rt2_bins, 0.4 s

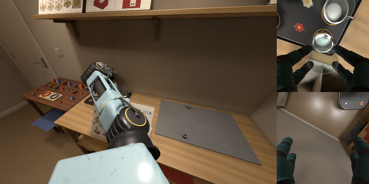R 330 -477 1208, 0 0 -100, 0 100 0, 112, tips 19 -66 131, 19 66 131, -19 66 131, -19 -66 131. L -11 771 947, 0 1 -100, 98 -18 0, 39, tips 19 28 130, 19 -28 130, -19 -27 131, -19 27 130. Base. Head 78 36. Camera 68 87 1457, 17 79 -59, 98 -21 0

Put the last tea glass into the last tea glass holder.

0 128 128 128 128 128 128 0 128 128 128 128 128 128 128 128 128 128 128 128 128 128 107 128 128 127 199 128 128 128 128 128 128 128 128 128 128 128 128 128 128 128 128 128
